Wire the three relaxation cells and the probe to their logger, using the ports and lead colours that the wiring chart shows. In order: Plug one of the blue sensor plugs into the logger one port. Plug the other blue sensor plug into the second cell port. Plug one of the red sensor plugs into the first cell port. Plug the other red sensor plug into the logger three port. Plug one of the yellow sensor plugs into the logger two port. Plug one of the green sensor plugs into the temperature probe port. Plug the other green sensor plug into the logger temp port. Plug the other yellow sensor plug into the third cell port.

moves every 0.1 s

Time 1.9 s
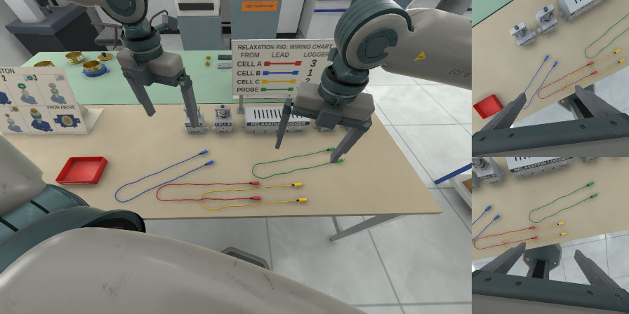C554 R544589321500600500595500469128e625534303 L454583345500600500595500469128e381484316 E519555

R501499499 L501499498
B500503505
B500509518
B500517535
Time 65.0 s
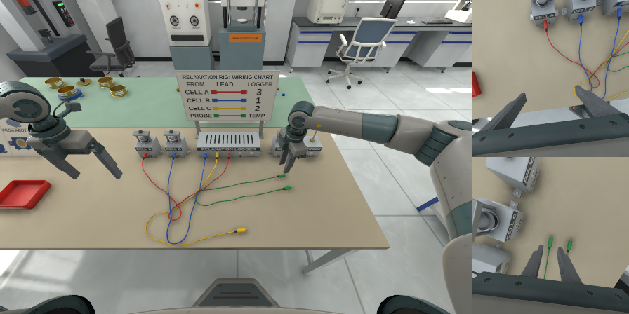C548 R550646368500600500525500403036e622567324 L387614332500600500600500502128e346510267 E500549

R501516499
R501526500500502501500
R501534500500502501500
R501536499
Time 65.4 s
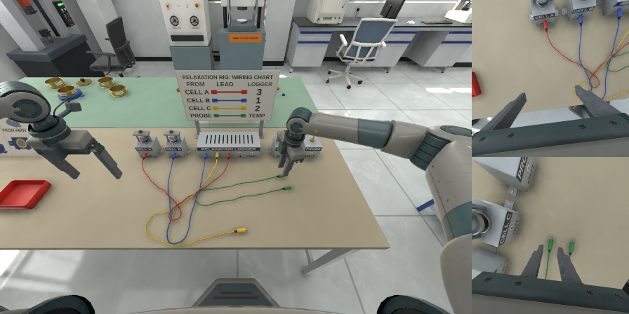C548 R550652369500600499523500403036e621571323 L387614332500600500600500502128e346510267 E500549

R501530499
R501521499
R501510499
R501504499
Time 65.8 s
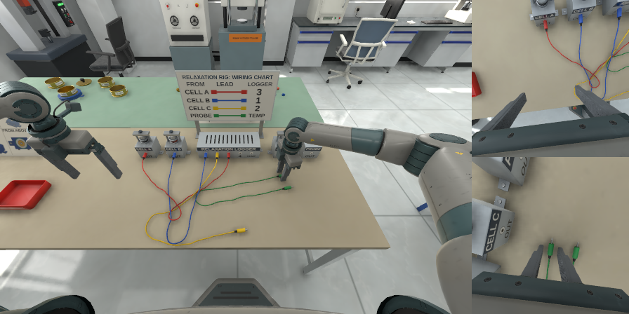C548 R550662368499600499522500403036e620575323 L387614332500600500600500502128e346510267 E500549

hold
R500500499500500500464
hold
hold
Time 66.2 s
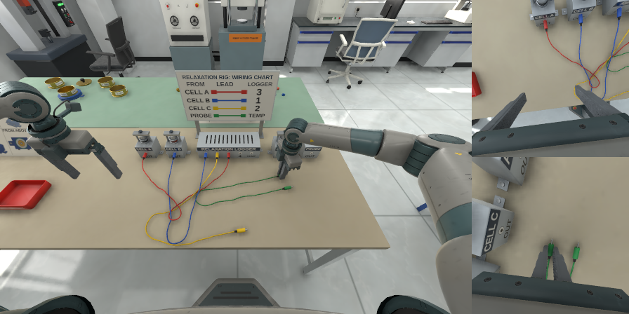C548 R550662369499600499522500403013e620575323 L387614332500600500600500502128e346510267 E500549

R501499499
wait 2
R501495499
R501489499
R502475499500499500500
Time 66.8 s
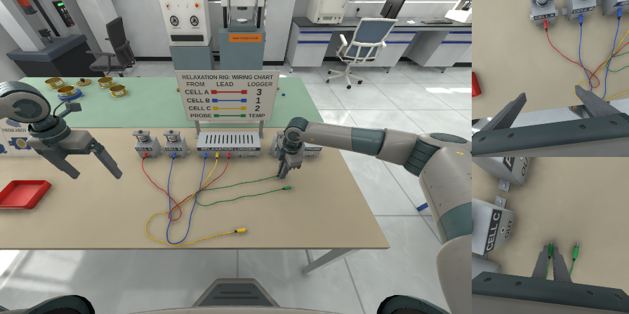C548 R550660368499600500522500403012e620575323 L387614332500600500600500502128e346510267 E500549

R505463500500496500500
R512459502500489500500e510474500
R520462503500481500500
R532474506500470500500
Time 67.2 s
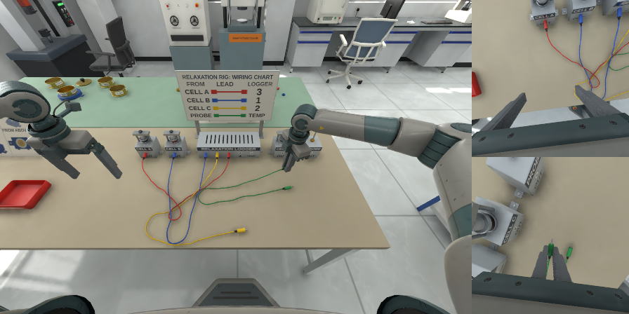C548 R554648370499600500536500407012e624567323 L387614332500600500600500502128e346510267 E500549

R541486508500461500500
R548495510500455500500
R551498511500452499500
R553499511500450499500
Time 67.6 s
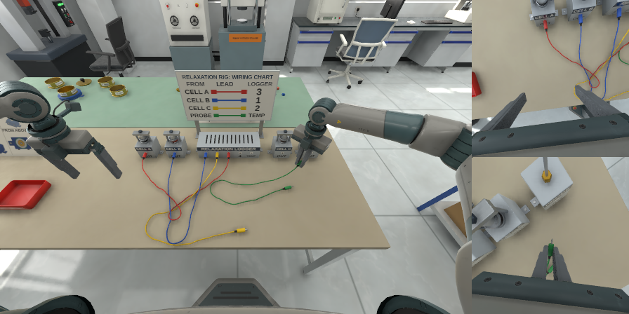C548 R569646374499600499578500437012e631563318 L387614332500600500600500502128e346510267 E500549

R552499511500450499500
R549502513500453500500
R544505515500457500500
R534511517500467500500
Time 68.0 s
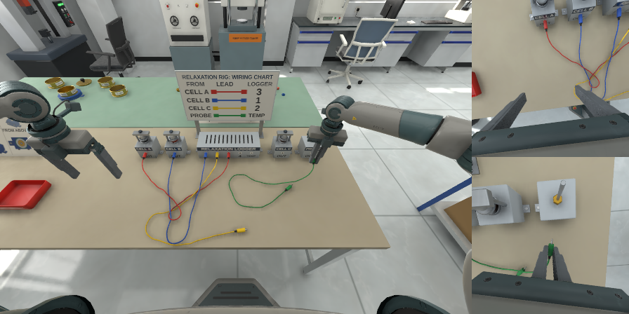C548 R585647379500600499599500485012e636562313 L387614332500600500600500502128e346510267 E500549

R525515518501476499500
R514517518501486499500
R507515516
R502511511
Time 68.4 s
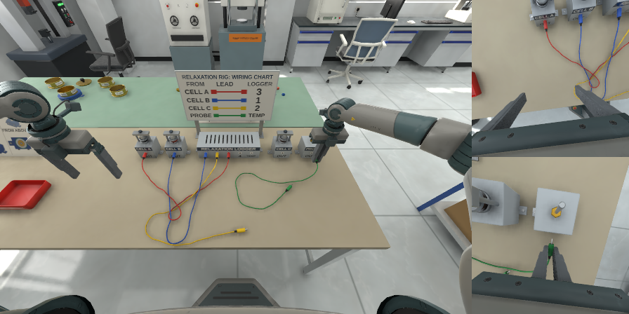C548 R590652385500600499600500502012e634564314 L387614332500600500600500502128e346510267 E500549

R501507507
hold
hold
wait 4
R499499499
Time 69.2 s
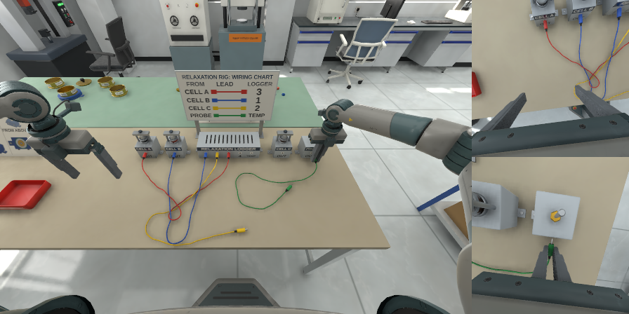C548 R590654386501600499600499502012e632565316 L387614332500600500600500502128e346510267 E500549

hold
hold
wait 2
R500499501
R499499502
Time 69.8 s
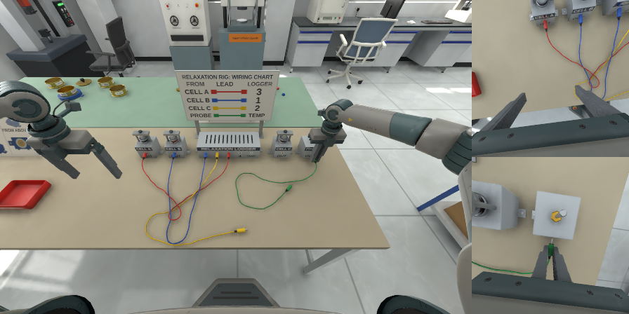C548 R590654386501600499600499502012e632565316 L387614332500600500600500502128e346510267 E500549

R499499503
R499499503
R499499504
R500499505
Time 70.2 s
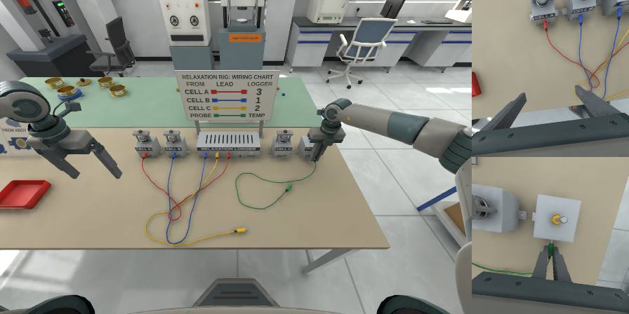C548 R589654387500600499600500502012e631565317 L387614332500600500600500502128e346510267 E500549

R500499506
R501499507
R500499507
R500499507
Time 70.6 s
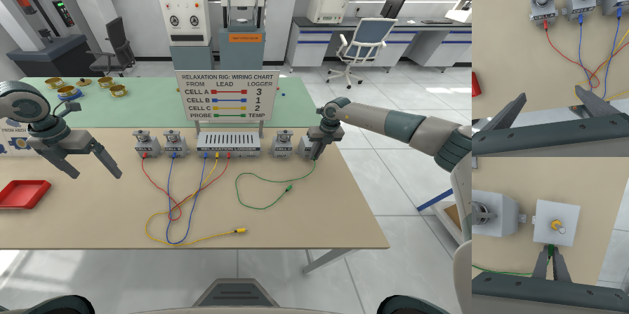C548 R589654390500600499600500502012e629565318 L387614332500600500600500502128e346510267 E500549

R500499508
R501499509
R501499509
R501499510
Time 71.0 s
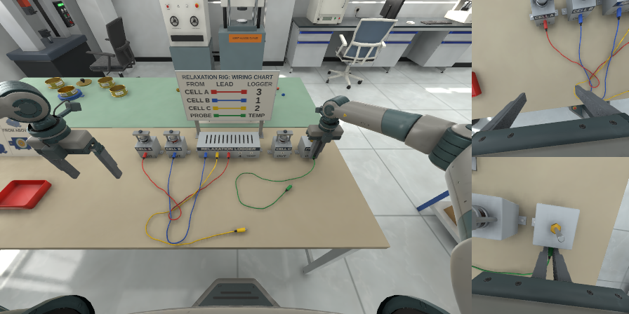C548 R589654392500600498600500502012e627566320 L387614333500600500600500502128e346510267 E500549

R501499511
R501500512502500500500
R500499512
R501500500500500500500
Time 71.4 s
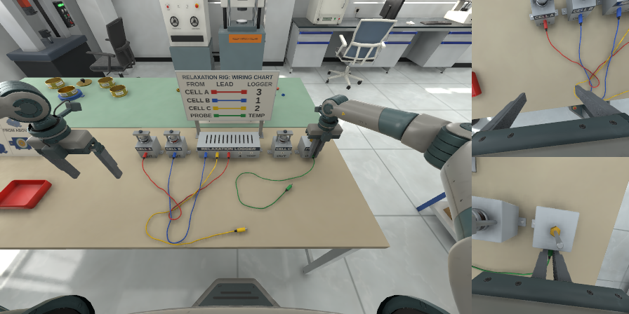C548 R589654394501600497600500502012e626566322 L387614333500600500600500502128e346510268 E500549

R501500500502500500500
hold
hold
hold
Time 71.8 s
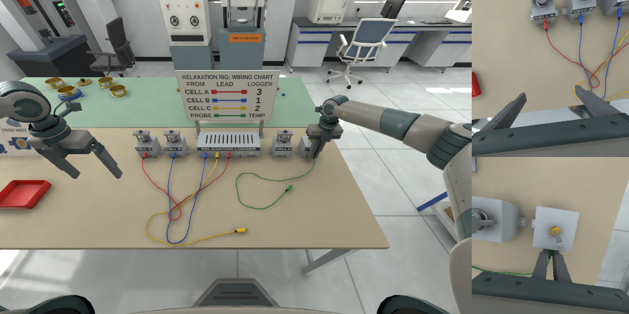C548 R589654393501600498600499502012e627566320 L387614333500600500600500502128e346510267 E500549

hold
R500499499502500500500
R500499498
R500499497
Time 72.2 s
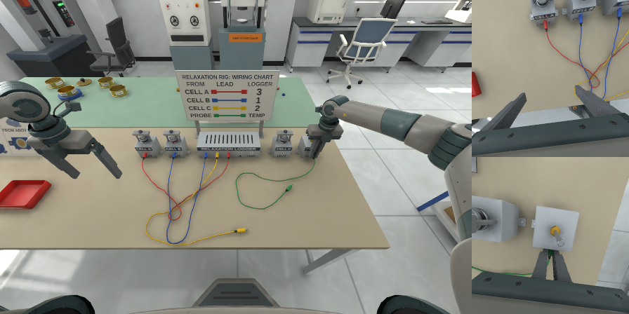C548 R589654392501600499600499502012e628566320 L387614332500600500600500502128e346510267 E500549

R500499497
hold
hold
R500499497500500501520
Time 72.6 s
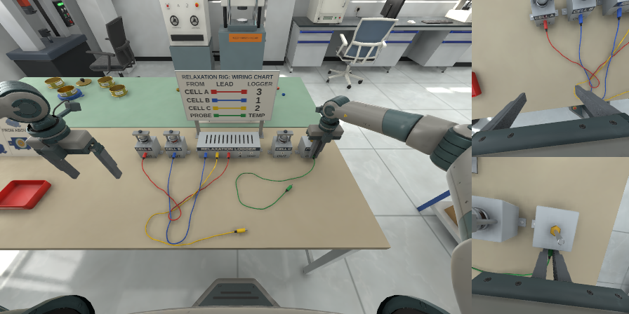C548 R589654392501600500600499502012e628566319 L387614332500600500600500502128e346510266 E500549

hold
hold
hold
R500498498
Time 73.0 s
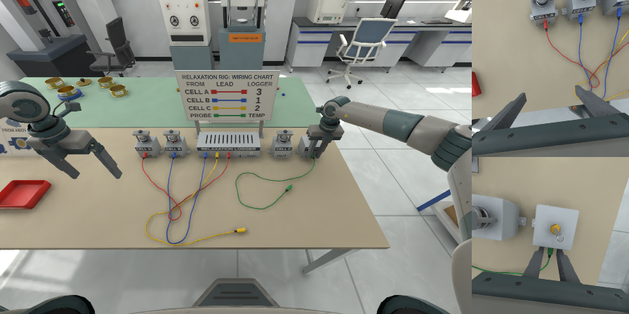C548 R589654392500600500600500502032e629566319 L387614332500600500600500502128e346510267 E500549

R500496495
R499489486
R498481475500502500500
R491478465500506500504
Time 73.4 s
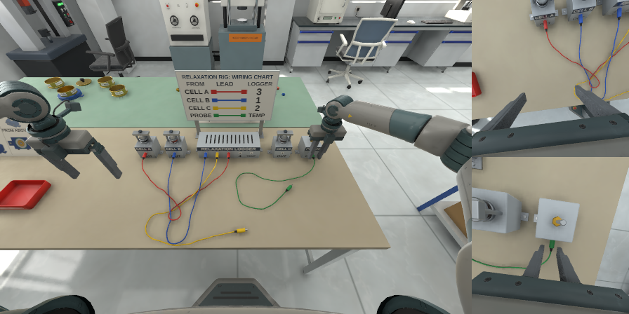C548 R589651388500600500600500502032e632564316 L387614332500600500600500502128e346510267 E500549

R482479459500512500500
R468485454499521500500
R454492450499529500500
R445497447499536500500
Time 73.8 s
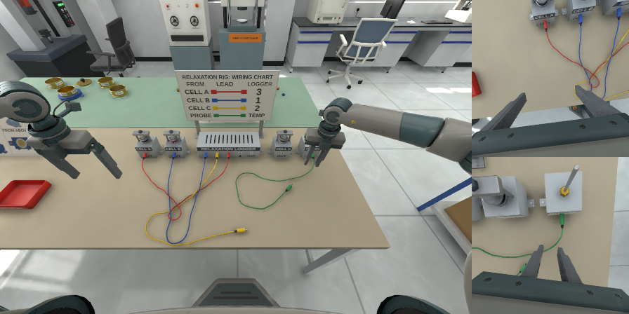C548 R578646372501600500597499476036e637562312 L387614332500600500600500502128e346510267 E500549

R439499445499539501500
R442499449499538501500
R450499455499532501500e487509511
R463499467499524501500e487506511
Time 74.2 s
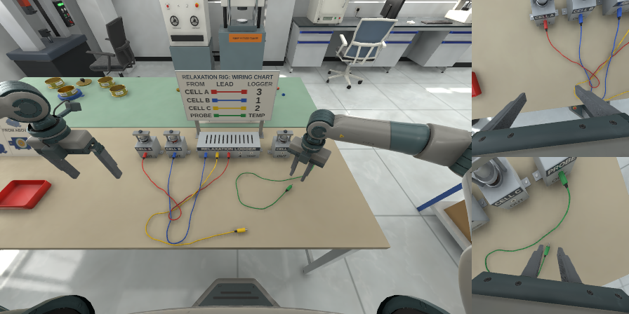C548 R560646355500600500579500439036e634565314 L387614332500600500600500502128e346510267 E500549

R476499478500515501500
R488500488500509501500
hold
hold
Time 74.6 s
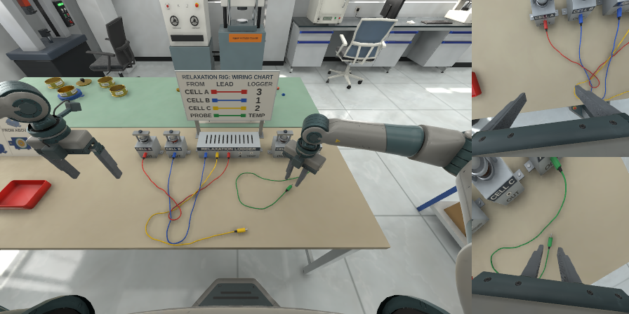C548 R556646351500600500572500431036e632566316 L387614332500600500600500502128e346510267 E500549

hold
R500499499
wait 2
R500502500
R500506500
R500516501
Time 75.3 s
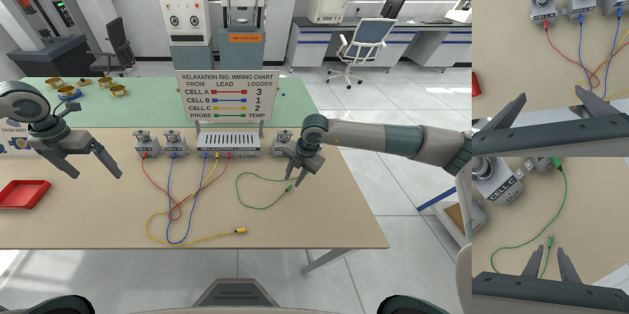C548 R555646351500600500572500431036e632567316 L387614332500600500600500502128e346510267 E500549

R501526501
R501535500
R501537499
R501530499500500500500
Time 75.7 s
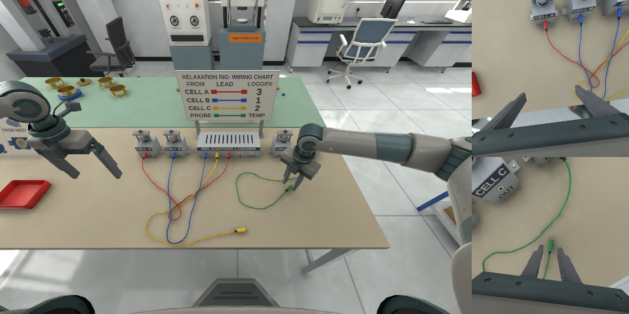C548 R555657352500600499572500431036e630572316 L387614332500600500600500502128e346510267 E500549

R501520499
R500511499
hold
hold
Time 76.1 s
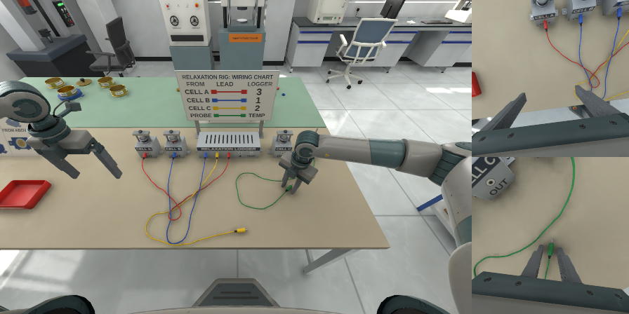C548 R555662352500600499572500431036e630575315 L387614332500600500600500502128e346510267 E500549

R501500499500500500464
R501499499
hold
hold
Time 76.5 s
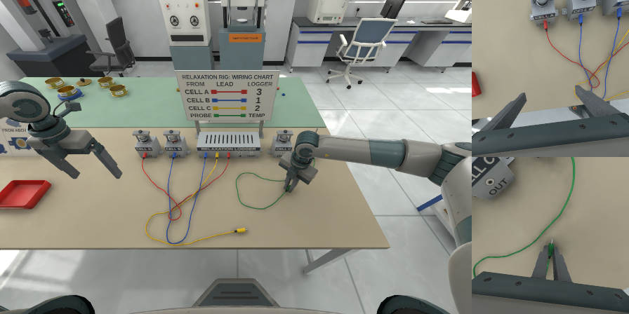C548 R555662352500600499572500431013e630575315 L387614332500600500600500502128e346510267 E500549

hold
hold
R500495499
R500489499
R498475501500499500500
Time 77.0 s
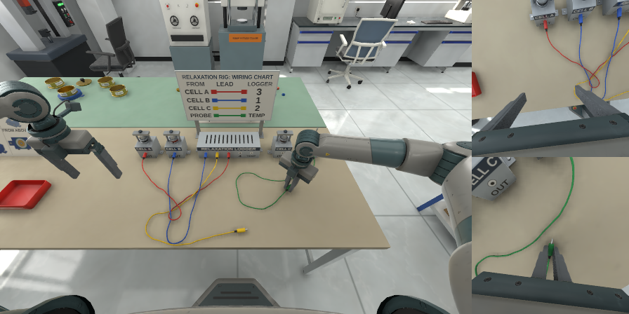C548 R555660352500600499572500431013e630574315 L387614332500600500600500502128e346510267 E500549

R495464503500497500500
R485459510500491500500
R473463517500484500500
R457474529500474500500e459485536
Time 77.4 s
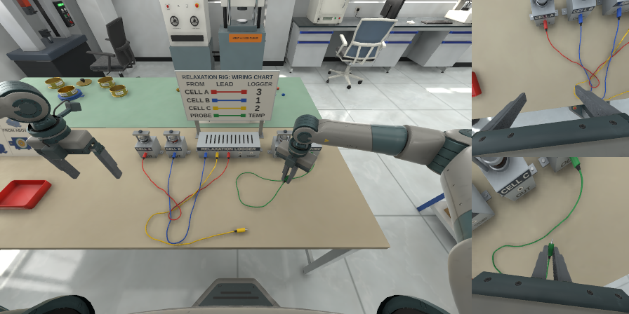C548 R549648356500600499580500440013e627569319 L387614332500600500600500502128e346510267 E500549

R445486538500466500500
R437495544500462500500
R436500546501461500500
R444505544501465500500
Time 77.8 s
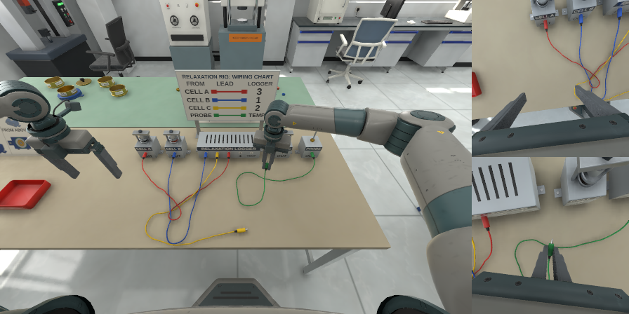C548 R531646368500600498597499474013e607566333 L387614332500600500600500502128e346509267 E500549

R455510541502472501500
R470514535502481501500
R483517528502489501500
R493516520501495500500
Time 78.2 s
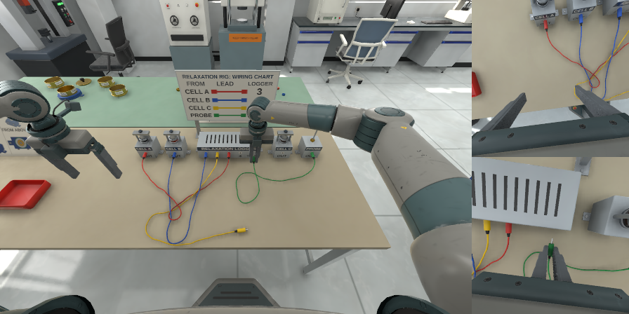C548 R518651381500600499600500501013e591568338 L387614332500600500600500502128e346509267 E500549

R499513513
R501507507
hold
hold
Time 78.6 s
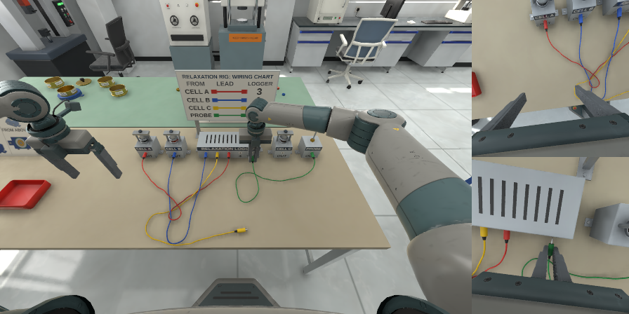C548 R518654384500600499600500502013e588570339 L387614332500600500600500502128e346509267 E500549

hold
hold
hold
R502500499
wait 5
R500498501
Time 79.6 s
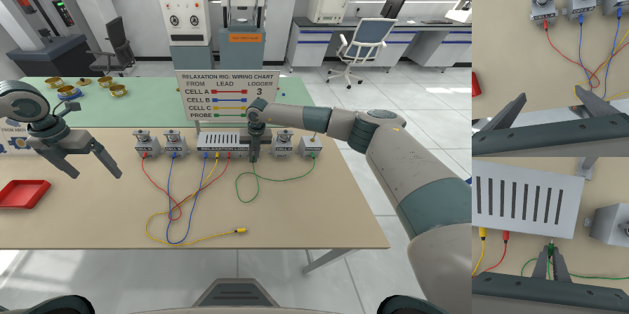C548 R518654384501600499600499502013e588570339 L387614332500600500600500502128e346509267 E500549

R500498502
R499498503
R500499504
R500499505
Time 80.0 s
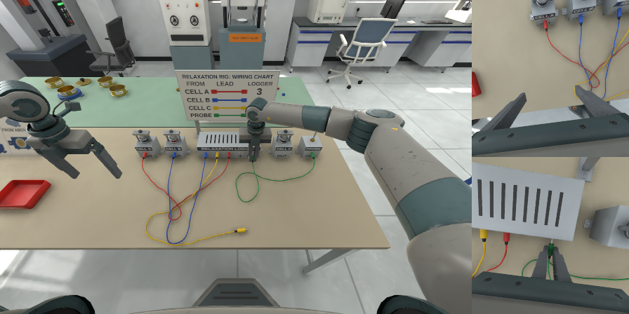C548 R517654385501600499600499502013e587570339 L387614332500600500600500502128e346509267 E500549

R501499506
R501498506
R501498506
R501499506
